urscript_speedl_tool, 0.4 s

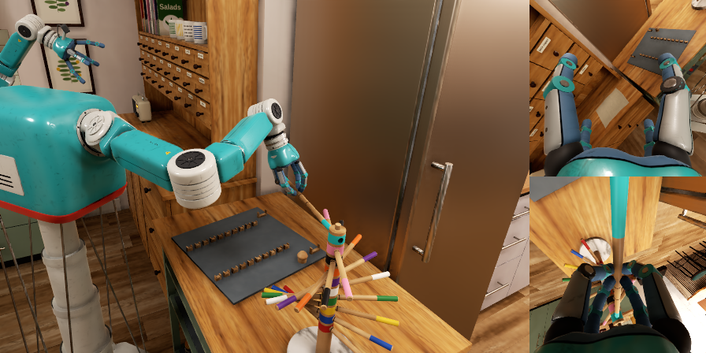R 92 424 870, 40 90 -14, 79 -42 -45, 13, tips 0 -13 123, 14 0 123, 0 13 122, -13 0 123. L -618 173 1354, 83 55 11, 22 -14 -97, 126, tips 0 73 123, 73 0 123, 0 -73 123, -73 0 123. Base. Camera 1628, 1 41 91, 100 -2 0

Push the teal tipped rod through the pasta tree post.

speedl(in_tool([-0.016, 0.017, 0.006, 0.00, 0.00, 0.00]), a=5) # right
rq_move(255) # right
set_thumb([0.000, 0.000, 0.000]) # right
set_index([0.000, 0.000, 0.000]) # right
set_middle([0.000, 0.000, 0.000]) # right
set_ring([0.000, 0.000, 0.000]) # right
speedl(in_tool([0.000, 0.000, 0.000, 0.00, 0.00, 0.00]), a=5) # left
rq_move(0) # left
set_thumb([0.000, 0.000, 0.000]) # left
set_index([0.000, 0.000, 0.000]) # left
set_middle([0.000, 0.000, 0.000]) # left
set_ring([0.000, 0.000, 0.000]) # left
set_base([0.000, 0.000, 0.000])
